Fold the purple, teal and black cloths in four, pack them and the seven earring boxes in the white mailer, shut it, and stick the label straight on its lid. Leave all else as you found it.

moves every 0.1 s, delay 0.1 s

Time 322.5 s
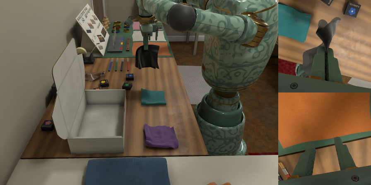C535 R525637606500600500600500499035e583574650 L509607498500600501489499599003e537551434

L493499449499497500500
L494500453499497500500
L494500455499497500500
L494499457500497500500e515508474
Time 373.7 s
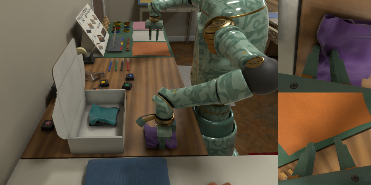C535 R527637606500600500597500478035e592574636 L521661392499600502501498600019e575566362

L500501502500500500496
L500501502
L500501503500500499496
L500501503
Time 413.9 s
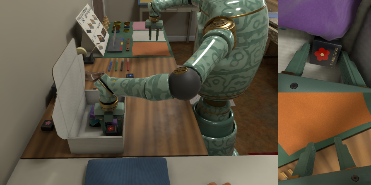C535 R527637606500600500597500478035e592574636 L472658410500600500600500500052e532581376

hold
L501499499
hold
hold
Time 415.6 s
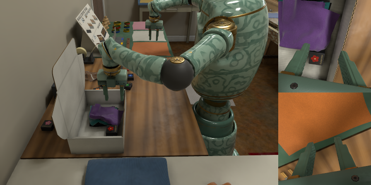C535 R527637606500600500597500478035e592574636 L475633432500600500600500494055e526575380

L507500545501503500500
L507500545501503500500
L507499545500503500500
L507499545500503500500
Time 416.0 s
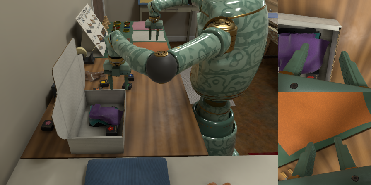C535 R527637606500600500597500478035e592574636 L478633452500600500599500489055e516574390

L507500546501504500500
L507500546501504500500
L507499545500503500500
L507500544500503500503
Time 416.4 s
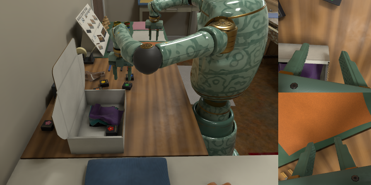C535 R527637606500600500597500478035e592574636 L481633470500600500599500484055e506574405

L507507543501503500500
L506514539501503500500
L504521526500503500500
L503524514500503501500
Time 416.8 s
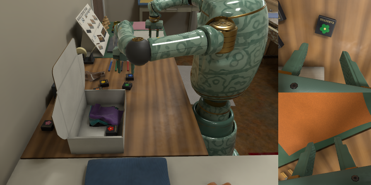C535 R527637606500600500597500478035e592574636 L484636491500600500598500479058e500576421

L501522506501502501500
L500516502
L500508500
L501502499500501500500
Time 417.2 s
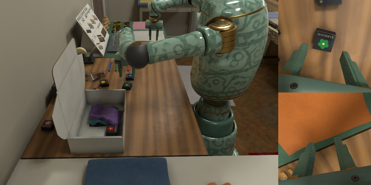C535 R527637606500600500597500478035e592574636 L485645496500600500597500476058e500582425

hold
hold
L500507499
L500515499
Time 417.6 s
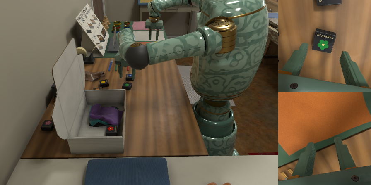C535 R527637606500600500597500478035e592574636 L485646496500600500597500476058e500583425

L500518499
L500518499
L500515499
L501513500500501500500
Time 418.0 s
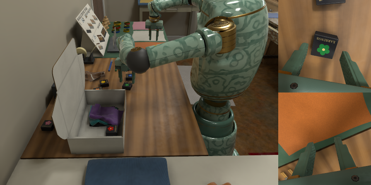C535 R527637606500600500597500478035e592574636 L485653495500600500597500476058e501587426

L500511500
L501511500
L501506500
hold
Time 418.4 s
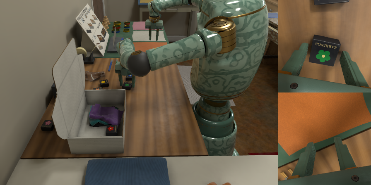C535 R527637606500600500597500478035e592574636 L485659495500600500597500475058e501591426

L500500500
hold
L501499500500500500497
L501499500500500500496
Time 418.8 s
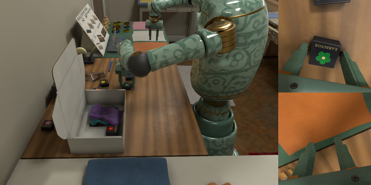C535 R527637606500600500597500478035e592574636 L485660495500600500597500475057e501591426

L500499499500500500497
hold
L500500500500500500497
hold
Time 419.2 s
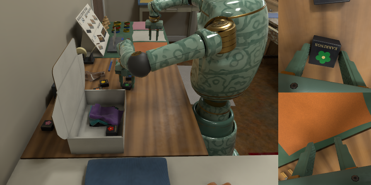C535 R527637606500600500597500478035e592574636 L485659495500600500597500475049e501591426

L501500500500500500497
hold
L501499500500500500497
hold
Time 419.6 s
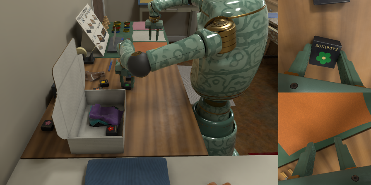C535 R527637606500600500597500478035e592574636 L485660495500600500597500475044e501591426

L500499500
hold
hold
L500489500
L500476500
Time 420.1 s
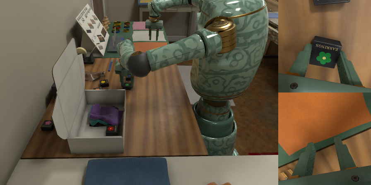C535 R527637606500600500597500478035e592574636 L485659495500600500597500475044e501591426

L500465500
L500459498500499500500
L499456494500498500500
L496458487500497500500
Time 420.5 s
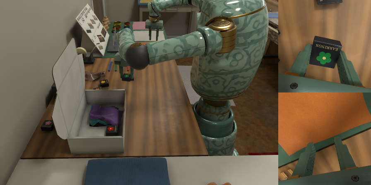C535 R527637606500600500597500478035e592574636 L485643495500600500597500476044e500582425

L492470475500497500500
L489482464500497500500
L487492458500496499500
L486497457500496499500
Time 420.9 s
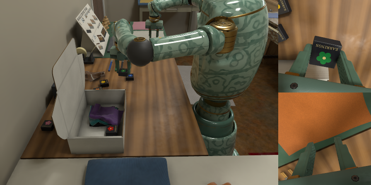C535 R527637606500600500597500478035e592574636 L481632485499600501598501480044e502574415

L486499457499497500500
L486500457499497500500
L487500457500497500500
L487500456500497500500
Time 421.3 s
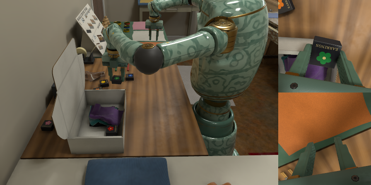C535 R527637606500600500597500478035e592574636 L474631463500600500599500485044e508574401

L486500456500497500500
L486500457499497500500
L486499457499496501500
L486499456500496501500
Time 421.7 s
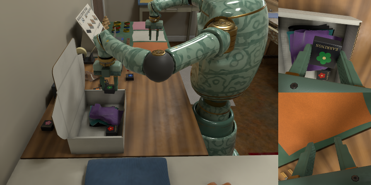C535 R527637606500600500597500478035e592574636 L468632444500600500600500490044e515575391

L487500456500497500500
L487500457499497500500
L486500457499497500500
L486503458500496500500
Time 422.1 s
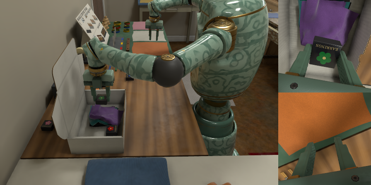C535 R527637606500600500597500478035e592574636 L462632427500600500600500495044e521575385

L488514463500496501500
L491526471500497501500
L496536484
L499541495
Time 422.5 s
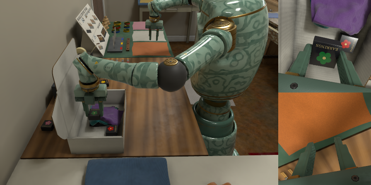C535 R527637606500600500597500478035e592574636 L456640410500600501600500500044e523578383

L500538500
L501530501e496508505
L501522501
L501515500
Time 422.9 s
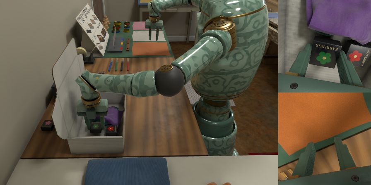C535 R526637606500600500597500478035e592574636 L456655410500600501600500500044e522583384

L501508500
hold
hold
L500500500499500500507
L500500500
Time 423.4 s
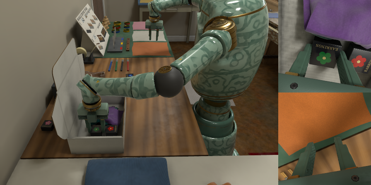C535 R527637606500600500597500478035e592574636 L456658410500600501600500500044e522585385

hold
hold
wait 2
L501488500
L501476500
